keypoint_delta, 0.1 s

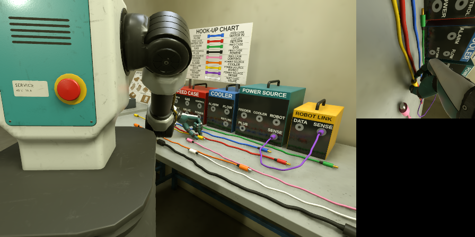R 111 365 952, 54 67 -51, 69 0 73, 9, tips 14 30 125, 15 65 126, 7 44 74, -10 40 66, -21 39 60. Base. Camera 377, 1 28 96, 100 -3 0

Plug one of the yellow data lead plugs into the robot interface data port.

R500502499505500506494501495t501506500i501493500m499499500r500500500l499500499 B500500500
